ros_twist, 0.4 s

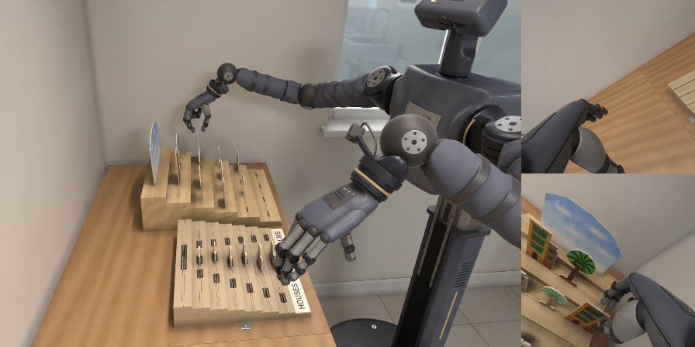R 574 -583 1036, 0 0 -100, 99 -16 0, 20, tips 15 29 124, 24 64 126, 6 64 125, -10 40 66, -22 39 60. L 557 352 1163, 0 0 -100, -100 0 0, 96, tips 15 12 123, 21 -106 124, 4 -106 125, -13 -107 122, -28 -104 102. Base. Camera 807 781 1549, -30 -84 -45, -95 31 6

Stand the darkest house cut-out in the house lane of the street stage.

right_twist: {linear: {x: 0.001, y: -0.001, z: -0.060}, angular: {x: 0.00, y: 0.00, z: 0.00}}
right_gripper: {position: 0.008}
right_thumb: {thumb_x: 0.000, thumb_y: 0.015, thumb_z: 0.000}
right_index: {index_x: 0.000, index_y: -0.019, index_z: -0.001}
right_middle: {middle_x: 0.002, middle_y: -0.016, middle_z: 0.000}
right_ring: {ring_x: 0.000, ring_y: 0.000, ring_z: 0.000}
right_little: {little_x: 0.000, little_y: 0.000, little_z: 0.000}
left_twist: {linear: {x: 0.000, y: 0.000, z: 0.000}, angular: {x: 0.00, y: 0.00, z: 0.00}}
left_gripper: {position: 0.096}
left_thumb: {thumb_x: 0.000, thumb_y: 0.000, thumb_z: 0.000}
left_index: {index_x: 0.000, index_y: 0.000, index_z: 0.000}
left_middle: {middle_x: 0.000, middle_y: 0.000, middle_z: 0.000}
left_ring: {ring_x: 0.000, ring_y: 0.000, ring_z: 0.000}
left_little: {little_x: 0.000, little_y: 0.000, little_z: 0.000}
cmd_vel: {linear: {x: 0.000, y: 0.000}, angular: {z: 0.000}}
